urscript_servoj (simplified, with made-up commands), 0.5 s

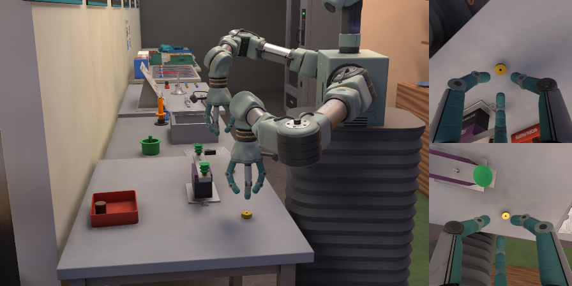R joints 106 23 -102 109 -107 96 -30, 442 -63 175, 0 0 -100, -11 -99 0, 43, tips 0 -30 147, 25 14 147, -25 14 147. L joints 66 64 -70 137 -139 119 127, 337 283 84, 0 0 -100, -11 99 0, 42, tips 0 29 146, 25 -15 147, -25 -14 147. Torso joints 387. Base. Camera 311 1575 579, 9 -96 -27, -100 -9 -1
right: servoj([1.8522, 0.4083, -1.7728, 1.9068, -1.8700, 1.6831, -0.5172])
right: rq_move(179)
right: set_thumb([0.000, -0.030, 0.147])
right: set_index([0.025, 0.014, 0.147])
right: set_middle([-0.025, 0.014, 0.147])
left: servoj([1.1532, 1.1179, -1.2225, 2.3939, -2.4217, 2.0725, 2.2170])
left: rq_move(179)
left: set_thumb([0.000, 0.029, 0.146])
left: set_index([0.025, -0.015, 0.147])
left: set_middle([-0.025, -0.014, 0.147])
set_torso([0.387])
set_base([0.000, 0.000, 0.0000])

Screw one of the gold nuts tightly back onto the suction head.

right: servoj([1.8069, 0.5041, -1.8464, 2.0916, -1.9440, 1.5860, -0.7644])
right: rq_move(178)
right: set_index([0.026, 0.014, 0.147])
right: set_middle([-0.026, 0.015, 0.147])
left: servoj([1.0848, 1.1187, -1.2427, 2.3793, -2.4663, 2.0124, 2.2316])
left: set_thumb([0.000, 0.029, 0.147])
left: set_index([0.026, -0.015, 0.147])
